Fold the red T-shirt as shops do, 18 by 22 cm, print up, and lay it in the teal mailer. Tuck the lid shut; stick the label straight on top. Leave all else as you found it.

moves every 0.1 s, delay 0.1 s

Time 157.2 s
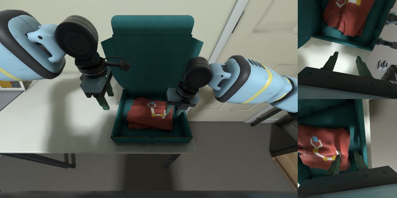C549 R527596312484599500599516501042e607549284 L464577310499600500501500400056e393531282 E500549

R505479499500500502500e505488497 L519505506
R505480499 L518506507
R505483499500499502500 L518506508
R505486499501496502503 L518506507e515499507
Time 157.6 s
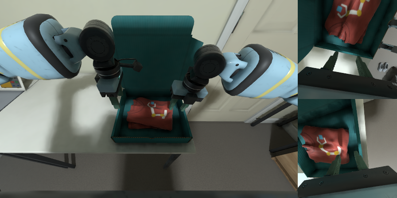C549 R529588312481598500598519501042e610545283 L472579313499600500501500400056e400532286 E500549

R505490500502490502500 L516506507
R504492500503486502500 L515506506
R504492500504484502500 L513506505
R504493499504483502500 L511506505500500499500
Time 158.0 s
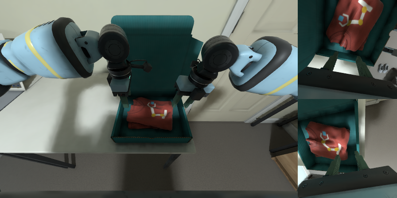C549 R531583312478598500597522515045e613544281 L479582316499600500501500400056e407532289 E500549

R504494499504483503500 L509506504500501498500
R504494500504483503504 L508506503500500497500
R504495500504484502500 L507505502500500496500
R504496500504485502500e505498496 L506505502500500496500
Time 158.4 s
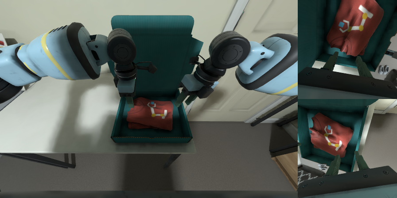C549 R533580311474597501589523540048e615544279 L484585317502600500501500400056e410534291 E500549

R504497499504487502500 L504505502500500496500
R503498499503489502500 L503504501500500496500
R502499500502491501500 L502503501
R502500500502493501500 L501502501500500498500
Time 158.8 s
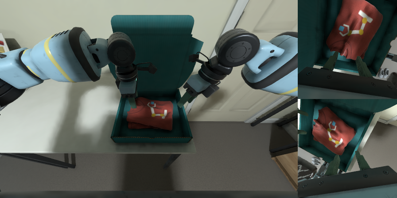C549 R535578311471596501578523558049e617544277 L486586318508600500501500400056e409537291 E500549

R501500500501495501500 L501501500
R501500500500497500500 L500501500
R500500500500499500500
R500500500
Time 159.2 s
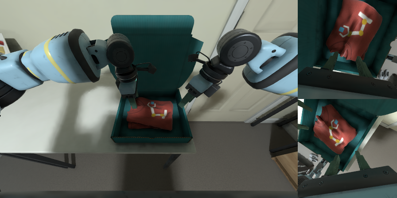C549 R535578311470595500573523565049e618544277 L486587318509600500501500400056e409537291 E500549

hold
hold
R499500500500498500500
R497501500501497499500
R494502501502494499500 L501500501
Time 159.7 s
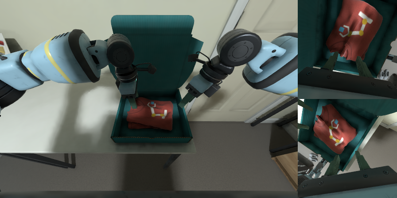C549 R535578311470595500572523566049e618544277 L486587318509600500501500400056e409538291 E500549

R491502501502491499500 L501500501500500499500
R488504501502488498500 L501501501
R486506502503486497500 L501502502
R485507502504484497500 L501503503
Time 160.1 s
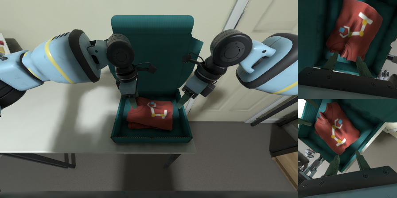C549 R531579311472596499563519575049e614545280 L486587319510599500501500400056e409538291 E500549

R486507501504484498500 L501503502500500499503
R487507501504484498500e488499508 L501503502
R488508501504483497500 L501504502
R489509502504483497500 L501505502
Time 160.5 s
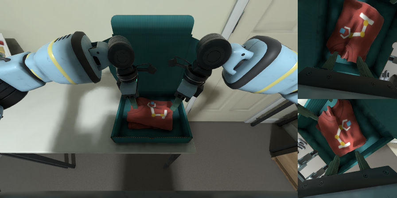C549 R525582312476597498544512589049e608545284 L487588320511599500501500400059e409539291 E500549

R490510502503484497500 L501505501
R492510501503484497500 L501505501
R493511501504484497500 L501506501501500499500
R494511501504484498500 L501506501
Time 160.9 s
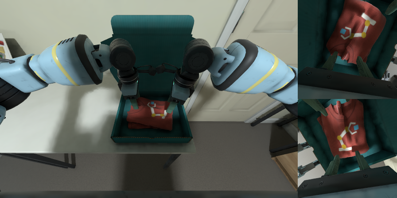C549 R521586313482598498520506598049e602546287 L487591320511599500501500400059e410540291 E500549

R495511501504484498500 L500506500
R496511500502490498500 L500507500
R497512500501496499500 L500509500
R497514501 L500511500e500502500
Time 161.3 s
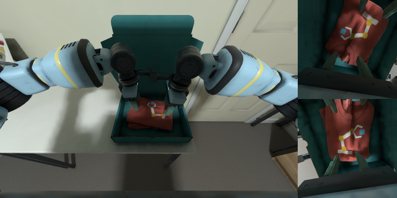C549 R519591313485599500500500600049e599548289 L488594320512599501501501400059e409542291 E500549

R497515501 L500513500
R498516500 L500514500
R498515500 L500514501
R499513500e499503500 L500513500
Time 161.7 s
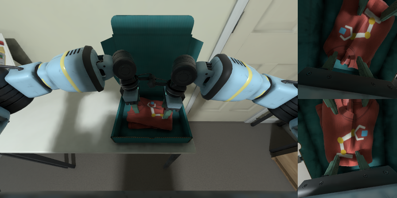C549 R517598313485599500499500600049e598552289 L488599320512599501501501400059e409544291 E500549

R500511500 L500510500
R500507500 L500507500
R500505500 L500505500
hold
